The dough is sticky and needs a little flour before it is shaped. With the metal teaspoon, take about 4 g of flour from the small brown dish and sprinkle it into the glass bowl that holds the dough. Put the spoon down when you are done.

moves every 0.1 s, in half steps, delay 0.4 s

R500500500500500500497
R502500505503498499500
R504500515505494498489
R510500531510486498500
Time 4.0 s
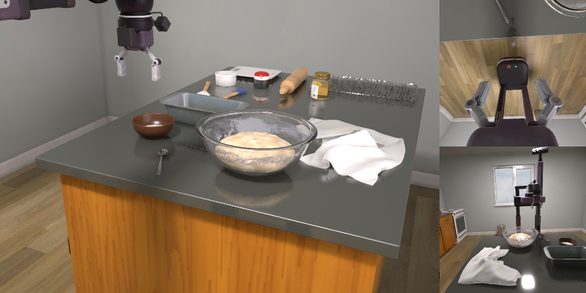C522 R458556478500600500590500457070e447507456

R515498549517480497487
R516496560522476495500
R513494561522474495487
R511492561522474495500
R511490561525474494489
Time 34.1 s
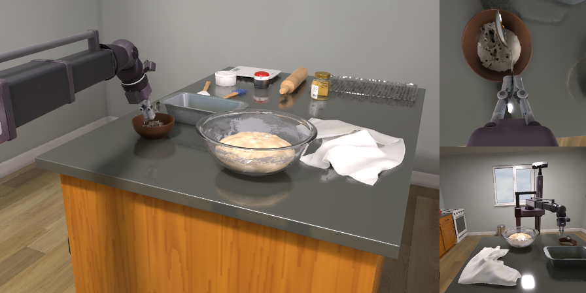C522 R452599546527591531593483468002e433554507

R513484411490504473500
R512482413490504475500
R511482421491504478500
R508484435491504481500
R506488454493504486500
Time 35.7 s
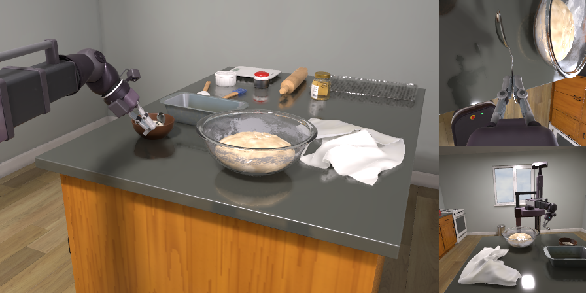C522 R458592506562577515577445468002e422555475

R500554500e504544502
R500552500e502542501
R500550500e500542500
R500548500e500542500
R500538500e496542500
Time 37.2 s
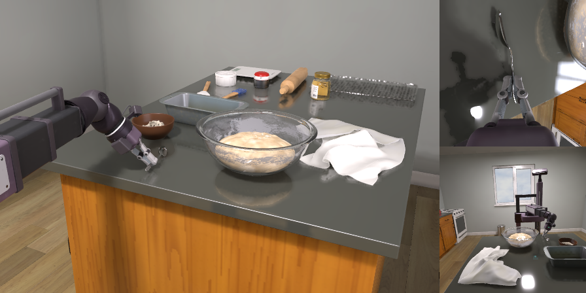C522 R458615506562577515577445468002e422577475

hold
R500498500
R500486500e500486500
R500470500e500470500
R500456500e498460499
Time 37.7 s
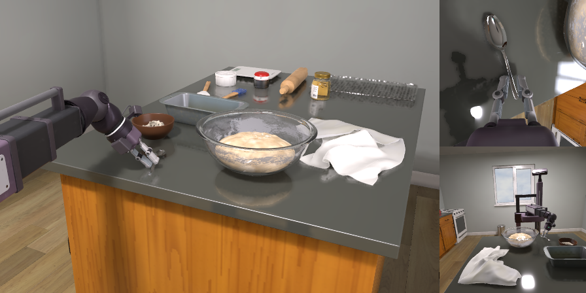C522 R458615506562577515577445468014e421577475

R500452500e498456499
R500456500e500456500
R502466501e502466501
hold
hold
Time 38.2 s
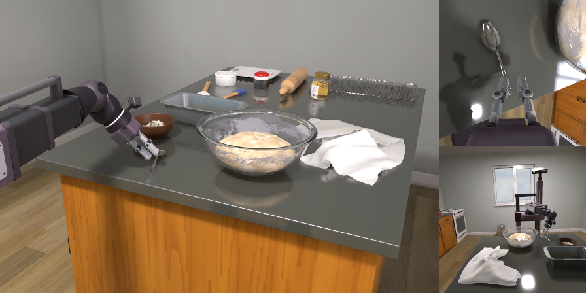C522 R458607506562577515577444468014e421569475

hold
hold
hold
R500504500503498504500
R502508501502496510505
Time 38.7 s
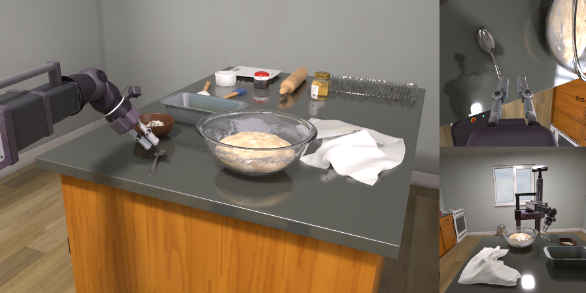C522 R458603507562577515577445468014e422565475

R505514503503492517500
R507520503507490523507
R506520501509488528500
R504518500509486528504
R504516500507486528500
R503512499507488528503
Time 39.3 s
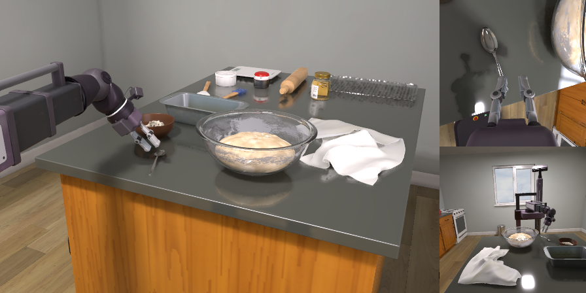C522 R458604507556581518582451470019e425565474

R501510498509488528500
R500506496507488528503
R500504496506488525500
R499502497505490522500
R499500497504492515500
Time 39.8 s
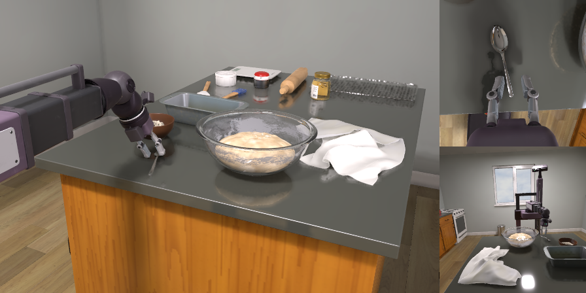C522 R460609507527591531595479478029e438565468

R501500498502496510500
hold
hold
hold
R500504500
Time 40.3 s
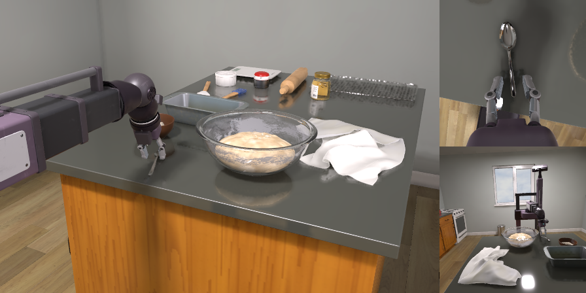C522 R459610506507593537599498486032e446565466

R500516500e500516500
R500530500e501530498
R500532500e501534498
R500522500e501524498
R500508500
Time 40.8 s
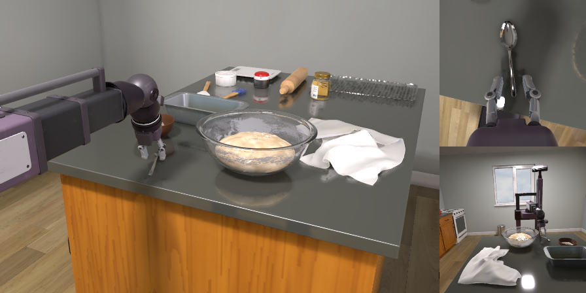C522 R460611506505593537599500487032e447565465

hold
hold
hold
R500500500500500500468
hold
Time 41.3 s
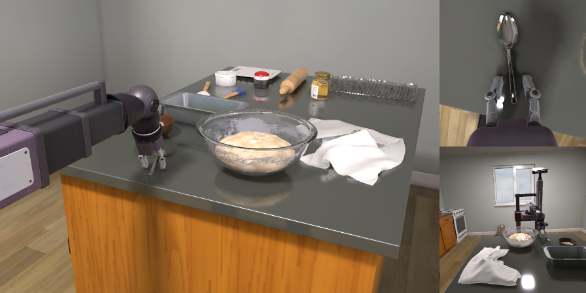C522 R459616506505593537599500487032e446571465

hold
hold
hold
hold
hold
hold
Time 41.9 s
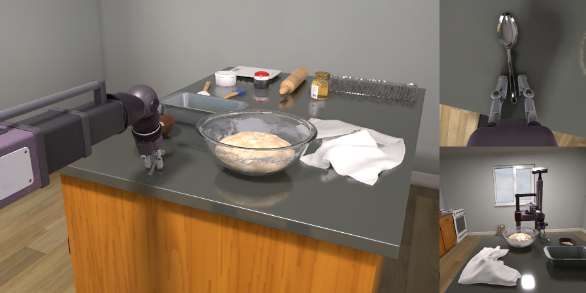C522 R459616506505593537599500487011e446571465

R500498500
R500488500e501488498
R500472500e501474498
R500458500e501462498
R500448500e500456496
R500442500e499456493
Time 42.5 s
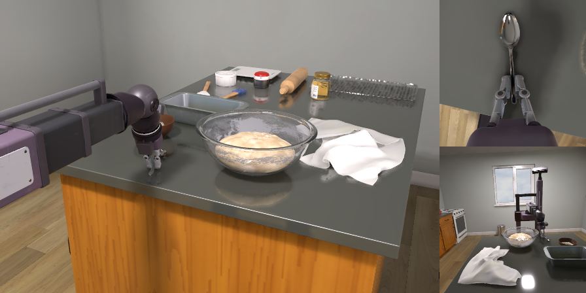C522 R459616506505593537599500487007e446571465

R500444500e501456494
R500444500e501458498
R500446500e501458498
R500446500e501458498
R500446500e501458498
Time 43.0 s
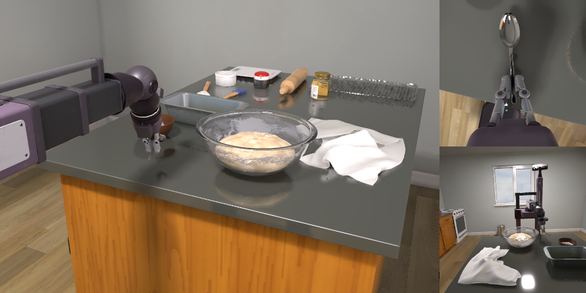C522 R459604506505592538599500487007e446561465

R500450500e502456501
R500460500e502458505
R500476500e501474503
hold
hold
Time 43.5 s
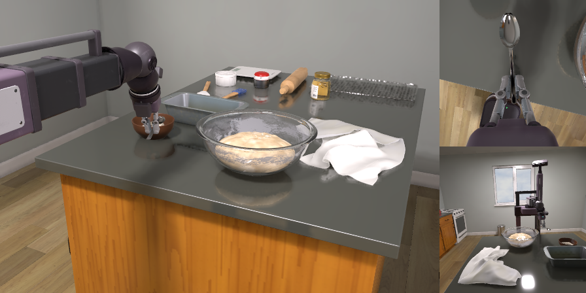C522 R459592506505592538599500487007e446548465

R498504510497500501500
R492506521490502502500
R487510536479504503500
R485514550471506504500
R484512559469506505500
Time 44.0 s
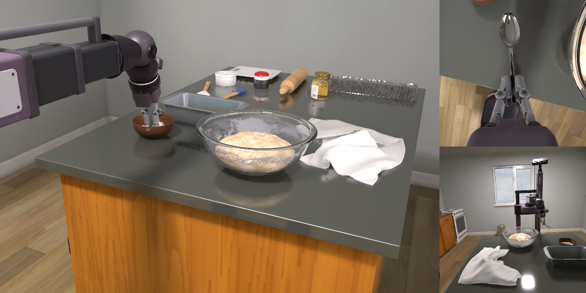C522 R459588506505593537599500487007e446542465

R482510558469506505500
R484506557468508507500
R484502559468508507500
R486498562468506507500
R486494562468506507500
